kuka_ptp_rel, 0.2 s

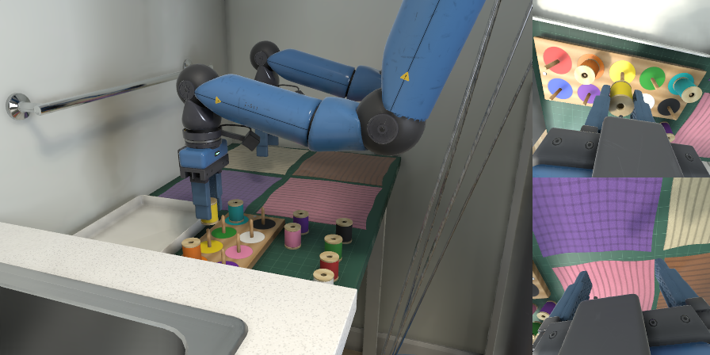R joints 1 9 98 0 -106 -1, 487 -226 112, 0 0 -100, 0 -100 0, 94. L joints -10 11 92 0 -103 4, 498 145 99, 0 0 -100, -9 -100 0, 32. Torso joints 751. Base. Camera 180 846 437, 26 -90 -35, -96 -27 -3

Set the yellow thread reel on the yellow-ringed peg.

R: PTP_REL {A1 -0.01, A2 -0.03, A3 0.06, A4 0.00, A5 -0.01, A6 0.01}
L: PTP_REL {A1 0.01, A2 0.46, A3 -1.86, A4 0.00, A5 1.41, A6 -0.01}
L: GRIP(27.4)
